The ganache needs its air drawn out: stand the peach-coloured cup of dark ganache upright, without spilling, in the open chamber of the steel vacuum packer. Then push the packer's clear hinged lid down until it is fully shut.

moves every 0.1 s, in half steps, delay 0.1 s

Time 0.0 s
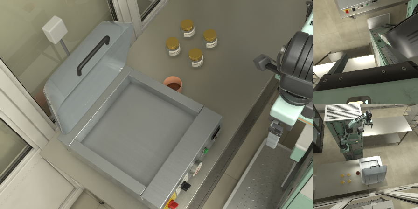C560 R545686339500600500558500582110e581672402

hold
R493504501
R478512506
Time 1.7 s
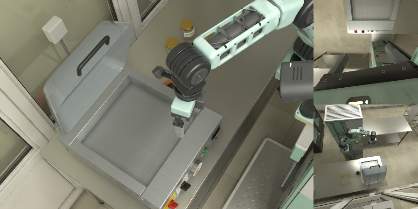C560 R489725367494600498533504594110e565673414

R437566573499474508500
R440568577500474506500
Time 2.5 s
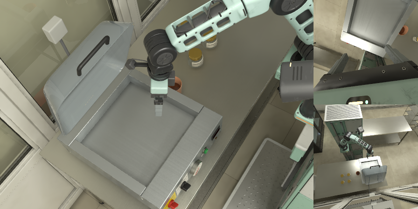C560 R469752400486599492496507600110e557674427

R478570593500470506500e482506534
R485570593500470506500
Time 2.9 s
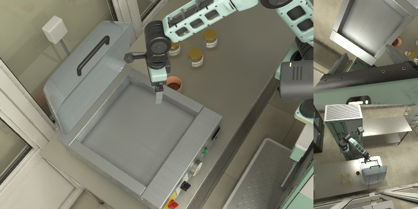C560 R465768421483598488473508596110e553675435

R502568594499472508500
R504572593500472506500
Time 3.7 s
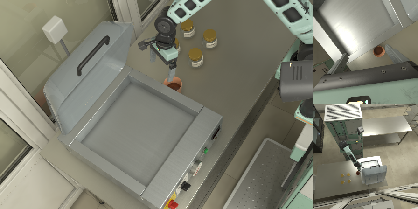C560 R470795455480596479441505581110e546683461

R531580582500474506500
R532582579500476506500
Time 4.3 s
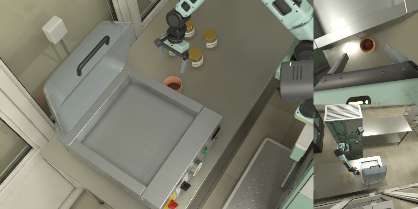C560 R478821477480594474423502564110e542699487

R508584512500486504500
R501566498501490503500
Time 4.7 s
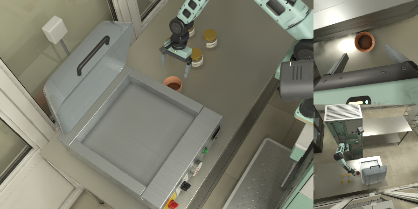C560 R478836478480594472419500558110e538710493

R502502496500500500500
hold
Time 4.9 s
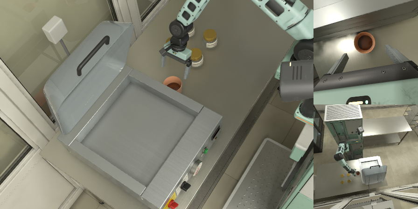C560 R478836478480594472418500558110e538710493

hold
R501498498
hold
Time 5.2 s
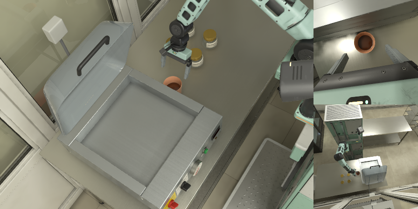C560 R478836478480594472418500558110e538710494

R502496496
hold
hold
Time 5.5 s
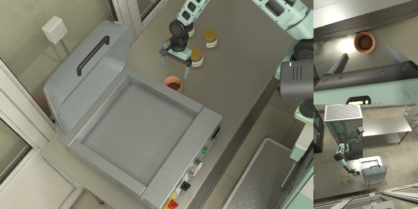C560 R478836478480594472418500558110e538710493

hold
R498518488
R493540480500500500497
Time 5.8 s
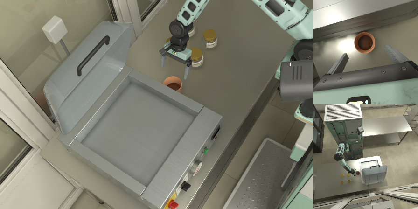C560 R478836478480594472419500558110e538711493

R487568469
R482578466502500501497
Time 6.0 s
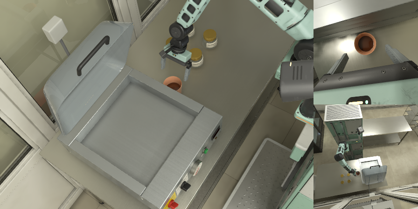C560 R477843475480594472418500558110e534715493

R483580467502500501497
R487570473500500500497
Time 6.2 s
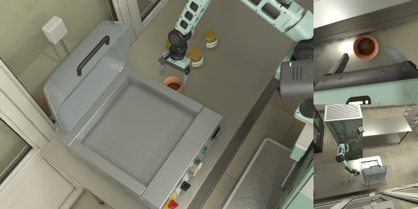C560 R475849472480594472418500558107e530722492

R490554483
R491542485500500500497
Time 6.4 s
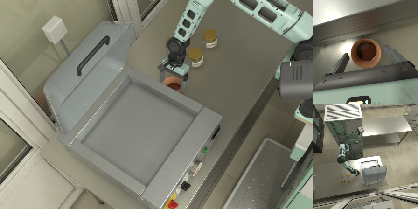C560 R474857470481594472418501558104e528728492

R495524491
R500508496501500503497
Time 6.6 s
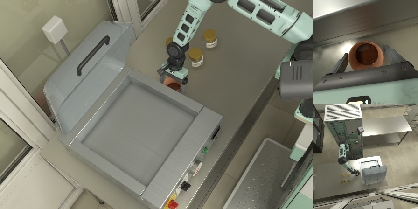C560 R473860469481594472418501558101e526731491

hold
R503498497500500500497
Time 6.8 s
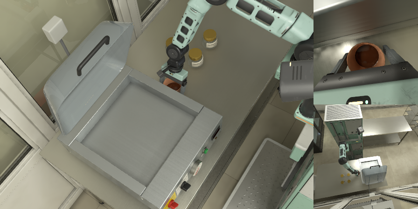C560 R473860469480594472418500558098e526731492

R501498498
R501498498500500500497
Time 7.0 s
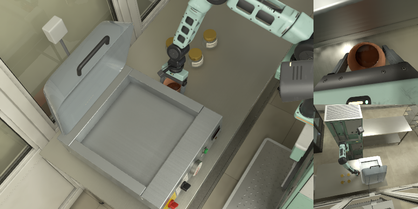C560 R473860469480594472418500558095e526731492

hold
R501498498500500500497
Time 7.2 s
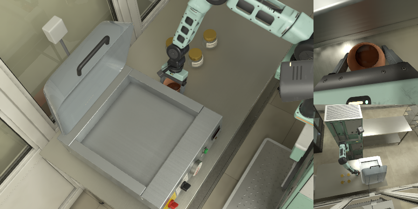C560 R473860469480594472418500558092e526731492

hold
R501498498500500500497
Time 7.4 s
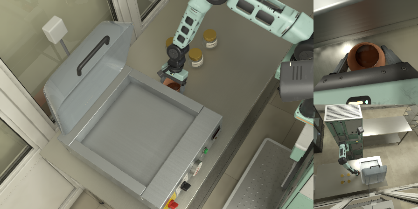C560 R473860469480594472418500558089e526731492

hold
R503498499500500500497
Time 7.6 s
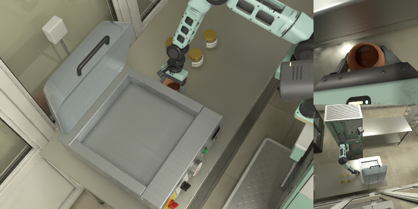C560 R473860469480594472418500558086e526731492

hold
R503498499500500500497
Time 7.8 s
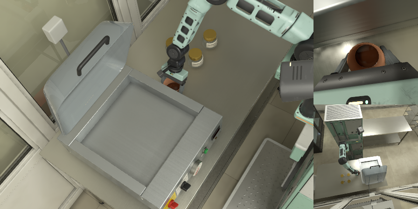C560 R473860469480594472418500558083e526731492

hold
R501498498500500500497
R501498498500500500497
R501498498502500501497
R501498498502500501497
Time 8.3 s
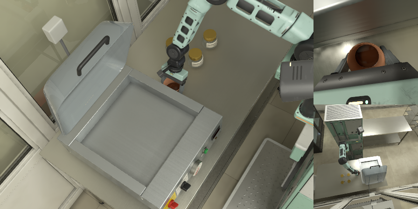C560 R473860469480594472418500558083e526731492

R501498498500500500497
R501498498500500500497
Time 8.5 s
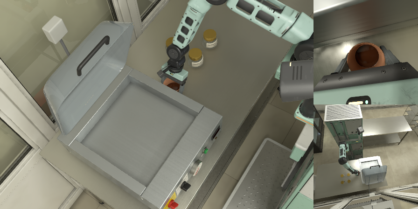C560 R473860469480594472418500558083e526731492

R503490499500500500497
R503478499500500500497e501480492
